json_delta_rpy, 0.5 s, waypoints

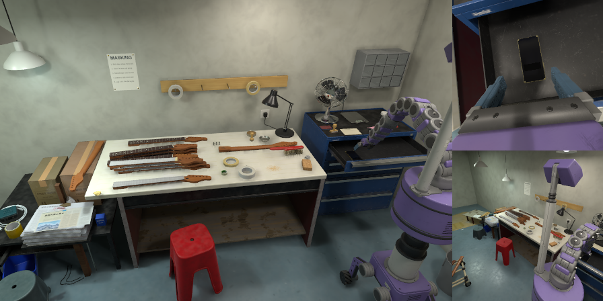R 702 0 114, 55 0 -83, 0 -100 0, 94. Base. Camera -1053 1256 1256, 85 -11 -52, -13 -99 0

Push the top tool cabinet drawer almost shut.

{"arm": {"position": {"x": -133.4, "y": 21.6, "z": -3.8}, "rotation": {"roll": 0.2, "pitch": 1.4, "yaw": 0.0}}}
